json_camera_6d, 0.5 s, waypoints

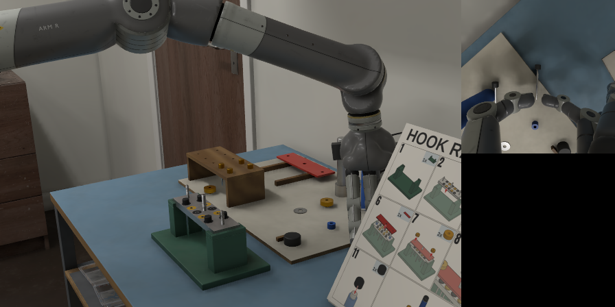R 274 119 1230, 16 95 28, -22 31 -93, 11, tips 0 -18 157, 30 125 157, 0 16 160, -30 125 157. Base. Camera 540, -5 -95 -31
{"arm": {"position": [0.274, 0.119, 1.230], "rotation": [0.961, -0.092, -0.260, -0.221, 0.307, -0.926], "gripper": 0.011, "thumb": [0.000, -0.018, 0.157], "index": [0.030, 0.125, 0.157], "middle": [0.000, 0.016, 0.160], "ring": [-0.030, 0.125, 0.157]}, "base": [0.000, 0.000, 0.000]}

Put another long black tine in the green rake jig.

{"arm": {"position": [0.273, 0.144, 1.241], "rotation": [0.959, -0.092, -0.267, -0.228, 0.309, -0.923], "gripper": 0.011, "thumb": [0.000, -0.018, 0.158], "index": [0.030, 0.125, 0.157], "middle": [0.000, 0.016, 0.160], "ring": [-0.030, 0.125, 0.158]}, "base": [0.000, 0.000, 0.000]}
